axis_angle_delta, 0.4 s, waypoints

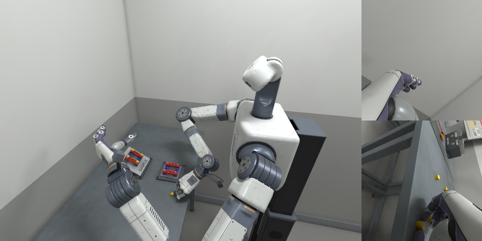R 349 40 1, 49 -21 -85, 43 90 3, 8, tips 17 30 106, 18 63 108, 7 44 74, -10 40 66, -21 39 59. L 543 188 426, 3 -99 13, -99 -5 -14, 96, tips 15 12 123, 21 -106 124, 4 -106 125, -13 -107 122, -28 -104 102. Camera 204 693 784, 19 -86 -48, -97 -22 0

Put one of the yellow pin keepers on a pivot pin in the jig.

right position: 0.0 0.0 0.0; rotation: 0.44 -0.77 -0.46 0.2; gripper: 0.5; thumb: 0.1 0.1 0.0; index: 0.1 -0.5 -0.1; middle: 0.0 0.0 0.0; ring: 0.0 0.0 0.0; little: 0.0 0.0 0.0
left position: 0.0 0.0 0.0
